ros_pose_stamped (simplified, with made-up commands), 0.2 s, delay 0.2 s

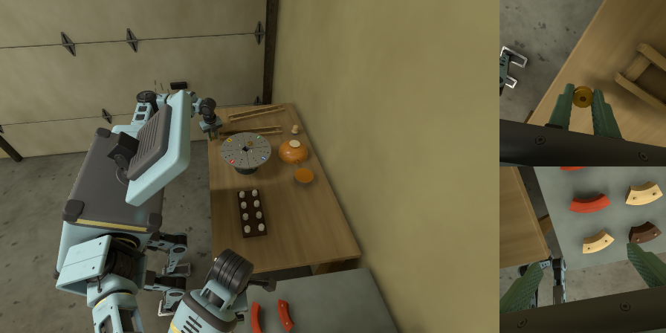R 420 -362 1026, 1 0 -100, 0 -100 0, 110. L 374 514 855, 1 1 -100, 93 36 1, 24. Base. Camera 429 -549 1769, 10 66 -74, 99 -15 0
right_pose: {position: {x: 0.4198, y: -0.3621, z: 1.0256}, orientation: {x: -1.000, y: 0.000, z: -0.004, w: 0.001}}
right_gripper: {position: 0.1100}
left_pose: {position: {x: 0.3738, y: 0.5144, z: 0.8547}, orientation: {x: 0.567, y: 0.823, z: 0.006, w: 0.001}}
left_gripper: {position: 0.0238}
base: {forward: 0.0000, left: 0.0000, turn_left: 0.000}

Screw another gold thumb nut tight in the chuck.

right_pose: {position: {x: 0.4199, y: -0.3621, z: 1.0252}, orientation: {x: -1.000, y: 0.000, z: -0.004, w: 0.001}}
left_pose: {position: {x: 0.3835, y: 0.5032, z: 0.9023}, orientation: {x: 0.295, y: 0.956, z: 0.002, w: 0.002}}
left_gripper: {position: 0.0000}
base: {forward: 0.0000, left: 0.0002, turn_left: 0.000}
